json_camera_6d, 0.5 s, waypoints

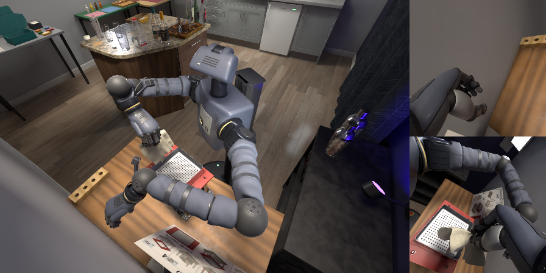R -185 13 704, 2 65 76, 73 51 -46, 0, tips 15 36 126, 21 51 126, 4 51 126, -12 47 122, -28 49 109. L -291 273 670, -6 68 73, 94 -22 28, 25, tips 15 -27 125, 21 -67 126, 4 -67 125, -13 -67 122, -27 -69 109. Base. Camera 950, -2 -66 -75
{"right": {"position": [-0.185, 0.013, 0.704], "rotation": [0.688, -0.561, 0.461, 0.726, 0.511, -0.460], "gripper": 0.000, "thumb": [0.015, 0.036, 0.126], "index": [0.021, 0.051, 0.126], "middle": [0.004, 0.051, 0.126], "ring": [-0.012, 0.047, 0.122], "little": [-0.028, 0.049, 0.109]}, "left": {"position": [-0.291, 0.273, 0.670], "rotation": [-0.346, -0.702, 0.623, 0.936, -0.217, 0.275], "gripper": 0.025, "thumb": [0.015, -0.027, 0.125], "index": [0.021, -0.067, 0.126], "middle": [0.004, -0.067, 0.125], "ring": [-0.013, -0.067, 0.122], "little": [-0.027, -0.069, 0.109]}, "base": [0.000, 0.000, 0.000]}

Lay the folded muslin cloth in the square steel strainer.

{"right": {"position": [-0.077, 0.096, 0.703], "rotation": [0.680, -0.562, 0.470, 0.733, 0.503, -0.459], "gripper": 0.000, "thumb": [0.017, 0.054, 0.120], "index": [0.021, 0.043, 0.122], "middle": [0.004, 0.045, 0.123], "ring": [-0.012, 0.046, 0.122], "little": [-0.028, 0.049, 0.109]}, "left": {"position": [-0.291, 0.273, 0.670], "rotation": [-0.346, -0.702, 0.622, 0.937, -0.217, 0.275], "gripper": 0.025, "thumb": [0.015, -0.027, 0.125], "index": [0.021, -0.066, 0.126], "middle": [0.004, -0.067, 0.125], "ring": [-0.013, -0.066, 0.122], "little": [-0.027, -0.068, 0.109]}, "base": [0.000, 0.000, 0.000]}
